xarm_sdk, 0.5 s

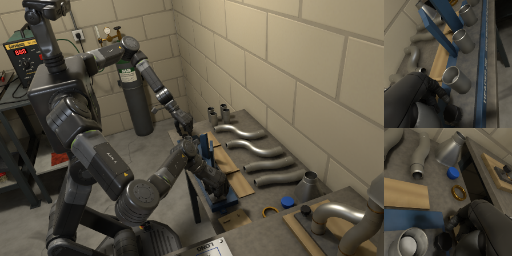R 417 -291 64, -1 -1 -100, 83 -56 0, 27, tips 15 18 124, 15 75 125, 6 44 74, -10 40 66, -21 39 60. L 417 147 64, 0 0 -100, -58 82 0, 26, tips 15 -19 124, 15 -76 125, 7 -44 74, -10 -40 66, -21 -39 60. Base. Camera 183 -1059 876, 19 82 -53, 94 -30 -13
right.set_servo_cartesian([417.1, -291.0, 64.2, -179.9, 0.4, 55.6])
right.set_gripper_position(240)
right.move_thumb(15.1, 17.5, 124.1)
right.move_index(15.3, 75.4, 125.4)
right.move_middle(6.4, 43.9, 74.1)
right.move_ring(-9.8, 40.2, 65.8)
right.move_little(-21.4, 39.2, 59.6)
left.set_servo_cartesian([417.4, 146.7, 64.1, -179.9, 0.2, -144.9])
left.set_gripper_position(233)
left.move_thumb(14.7, -18.6, 124.0)
left.move_index(15.0, -76.1, 125.1)
left.move_middle(6.6, -43.7, 73.7)
left.move_ring(-9.8, -40.2, 65.9)
left.move_little(-21.1, -38.8, 59.8)
base.move(0.0, 0.0, 0.0)

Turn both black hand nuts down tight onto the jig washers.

right.set_servo_cartesian([416.8, -291.1, 64.2, -180.0, 0.4, 55.6])
right.set_gripper_position(241)
right.move_thumb(15.5, 17.1, 124.5)
right.move_index(15.3, 75.5, 125.4)
right.move_middle(6.4, 43.9, 74.2)
right.move_ring(-9.8, 40.0, 65.0)
right.move_little(-21.1, 39.2, 59.0)
left.set_servo_cartesian([416.3, 145.9, 64.2, -179.9, 0.2, -144.9])
left.set_gripper_position(235)
left.move_thumb(15.0, -17.7, 124.1)
left.move_index(15.3, -75.8, 125.1)
left.move_middle(6.5, -43.7, 73.8)
left.move_ring(-9.8, -40.1, 65.8)
left.move_little(-20.8, -38.7, 59.9)
base.move(-0.1, 0.1, 0.0)
